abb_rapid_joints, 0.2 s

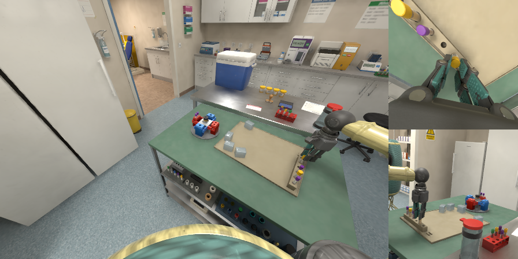R joints 87 106 92 115 90 89 -58, 439 -706 95, -1 -1 -100, 92 -40 0, 19. Torso joints 649. Base. Head -12 40. Camera 134 -30 648, 75 -15 -64, -20 -98 -1
MoveAbsJ [86.7,106.1,92.0,114.9,89.5,89.0,-57.5], vmax, fine, tool0;
g_MoveTo 19.1;
Set_torso [648.6];
Set_base [0.0,0.0,0.0];
Set_head [-11.5,39.8];

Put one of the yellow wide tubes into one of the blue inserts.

MoveAbsJ [86.7,106.2,91.9,114.8,89.6,89.0,-57.7], vmax, fine, tool0;
g_MoveTo 12.2;
Set_base [-0.2,0.0,0.0];
Set_head [-11.4,39.8];
